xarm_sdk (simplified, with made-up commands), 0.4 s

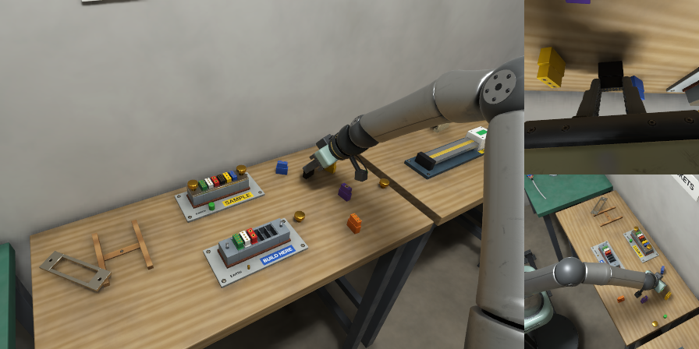R 665 -207 46, 58 15 -80, -25 97 0, 28. Camera 83 303 632, 66 -40 -64, -49 -87 3
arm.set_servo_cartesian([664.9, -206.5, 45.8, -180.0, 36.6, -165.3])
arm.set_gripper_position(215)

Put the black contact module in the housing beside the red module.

arm.set_servo_cartesian([639.3, -161.8, 87.4, -180.0, 36.6, -152.5])
arm.set_gripper_position(0)
